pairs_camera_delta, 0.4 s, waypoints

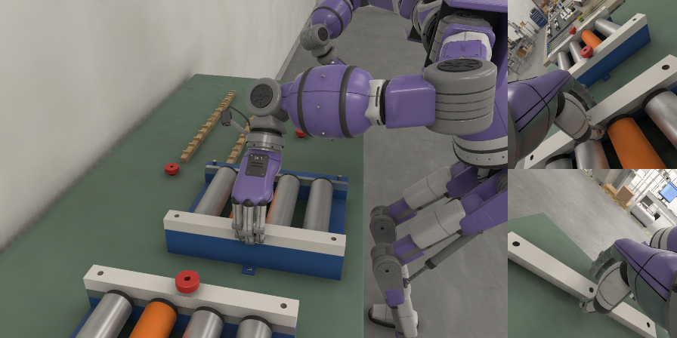R 290 -246 1426, 0 86 51, 100 -2 3, 43, tips 15 18 124, 21 76 125, 4 76 125, -12 77 122. L -9 103 747, 1 86 51, 25 -50 83, 30, tips 15 -24 125, 21 -69 126, 4 -68 126, -12 -68 122. Base. Camera 1345, 1 -86 -51

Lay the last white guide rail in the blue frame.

R: position x=+0 y=+9 z=+5 rotation rx=+0.2 ry=-0.1 rz=+0.2 grip=-13 thumb thumb_x=+0 thumb_y=+7 thumb_z=-1 index index_x=+0 index_y=-5 index_z=-1 middle middle_x=+0 middle_y=-4 middle_z=-1 ring ring_x=+0 ring_y=-3 ring_z=+0 | L: position x=+0 y=+0 z=+0 grip=+12 thumb thumb_x=+0 thumb_y=+5 thumb_z=+0 index index_x=+0 index_y=-7 index_z=+0 middle middle_x=+0 middle_y=-6 middle_z=+0 ring ring_x=+0 ring_y=-7 ring_z=+0 | base forward=+0 left=+0 turn_left=+0.0
